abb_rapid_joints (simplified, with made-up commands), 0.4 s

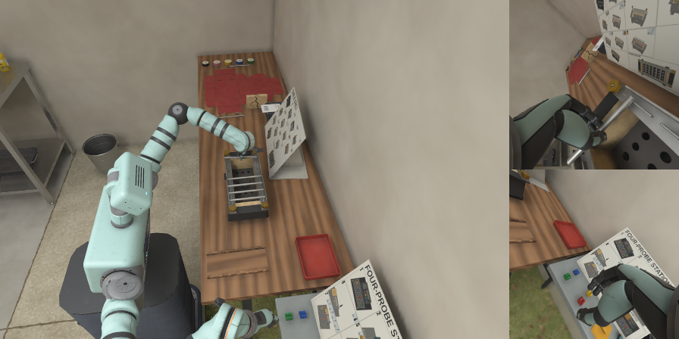R joints 90 108 -62 115 121 -71 37, 489 -353 1050, 0 0 -100, 96 28 0, 33, tips 13 17 105, 20 62 105, 5 62 106. L joints 136 78 -128 98 131 -119 163, 505 419 1000, -10 0 -99, 2 -100 0, 6, tips 13 -30 104, 18 -47 106, 3 -48 106. Torso joints 174. Base. Camera 430 -666 2026, 9 69 -72, 99 -13 0
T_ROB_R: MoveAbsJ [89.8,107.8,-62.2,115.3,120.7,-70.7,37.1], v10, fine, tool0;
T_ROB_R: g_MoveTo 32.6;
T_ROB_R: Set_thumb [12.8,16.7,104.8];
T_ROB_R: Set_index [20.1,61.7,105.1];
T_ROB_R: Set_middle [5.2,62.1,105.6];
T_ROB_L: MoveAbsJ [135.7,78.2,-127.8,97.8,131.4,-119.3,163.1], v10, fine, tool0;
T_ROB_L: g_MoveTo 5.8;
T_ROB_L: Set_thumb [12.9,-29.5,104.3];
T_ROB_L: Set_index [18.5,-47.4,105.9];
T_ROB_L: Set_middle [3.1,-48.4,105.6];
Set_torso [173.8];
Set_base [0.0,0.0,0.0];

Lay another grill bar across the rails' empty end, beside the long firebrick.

T_ROB_R: MoveAbsJ [89.8,107.9,-62.2,115.3,120.7,-70.6,37.1], v10, fine, tool0;
T_ROB_R: g_MoveTo 32.2;
T_ROB_R: Set_thumb [12.6,16.7,104.4];
T_ROB_R: Set_index [19.7,62.2,105.1];
T_ROB_R: Set_middle [5.0,61.3,105.1];
T_ROB_L: MoveAbsJ [134.6,78.9,-127.1,99.3,127.8,-116.5,164.3], v30, fine, tool0;
T_ROB_L: g_MoveTo 0.0;
T_ROB_L: Set_thumb [13.8,-36.6,101.7];
T_ROB_L: Set_index [17.2,-42.0,102.9];
T_ROB_L: Set_middle [3.2,-45.7,104.5];
Set_base [0.0,0.1,0.0];
